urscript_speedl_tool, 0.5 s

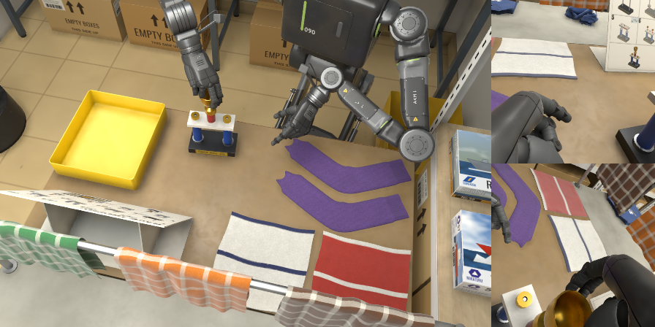R -92 927 819, -1 100 0, 50 0 -86, 54, tips 14 11 125, 24 80 125, 6 79 126, -10 43 57, -22 41 51. L 105 1077 816, -71 70 8, 11 1 99, 62, tips 15 5 125, 15 -99 125, 6 -44 74, -10 -41 66, -22 -39 60. Base. Camera 1173, 1 84 54, 100 -1 0

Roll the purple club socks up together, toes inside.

speedl(in_tool([0.000, 0.000, 0.000, 0.00, 0.00, 0.00]), a=5) # right
rq_move(81) # right
set_thumb([0.002, 0.000, 0.000]) # right
set_index([0.000, 0.006, 0.000]) # right
set_middle([0.002, 0.005, -0.001]) # right
set_ring([0.000, -0.004, 0.011]) # right
set_little([0.001, -0.003, 0.010]) # right
speedl(in_tool([0.000, 0.000, 0.000, 0.00, 0.00, 0.00]), a=5) # left
rq_move(91) # left
set_thumb([0.000, 0.000, 0.000]) # left
set_index([0.000, 0.000, 0.000]) # left
set_middle([0.000, 0.000, 0.000]) # left
set_ring([0.000, 0.000, 0.000]) # left
set_little([0.000, 0.000, 0.000]) # left
set_base([0.000, 0.000, 0.000])
